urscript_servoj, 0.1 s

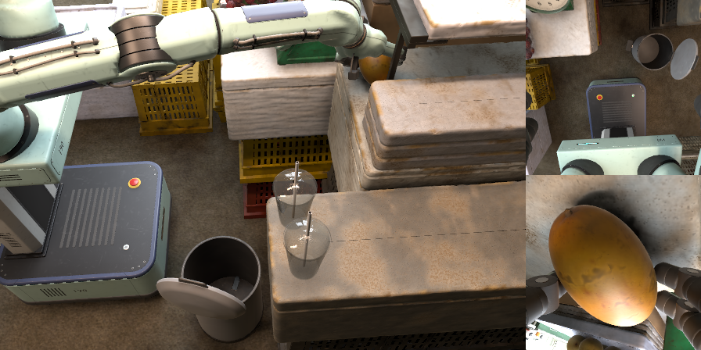R joints -3 73 19 32 -29 53 -164, 937 -16 926, 49 45 -75, -84 48 -26, 82, tips 0 -53 176, 15 48 178, -15 53 178. L joints -45 33 -13 55 -57 131 74, 532 1 1267, 0 0 -100, 0 -100 0, 152, tips 0 92 177, 15 -91 178, -15 -91 178. Torso joints 462. Camera 632 -864 1649, 2 58 -81, 100 -6 -2
servoj([-0.0504, 1.2818, 0.3358, 0.5532, -0.5035, 0.9280, -2.8682]) # right
rq_move(118) # right
set_thumb([0.000, -0.053, 0.176]) # right
set_index([0.015, 0.048, 0.178]) # right
set_middle([-0.015, 0.053, 0.178]) # right
servoj([-0.7845, 0.5809, -0.2287, 0.9526, -0.9997, 2.2812, 1.2967]) # left
rq_move(0) # left
set_thumb([0.000, 0.092, 0.177]) # left
set_index([0.015, -0.091, 0.178]) # left
set_middle([-0.015, -0.091, 0.178]) # left
set_torso([0.462])

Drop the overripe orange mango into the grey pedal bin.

servoj([-0.0602, 1.1992, 0.2967, 0.6630, -0.5247, 0.9507, -2.8177]) # right
rq_move(176) # right
set_thumb([0.000, -0.034, 0.174]) # right
set_index([0.015, 0.033, 0.176]) # right
set_middle([-0.015, 0.037, 0.177]) # right
servoj([-0.7861, 0.5781, -0.2282, 0.9569, -0.9988, 2.2785, 1.3002]) # left
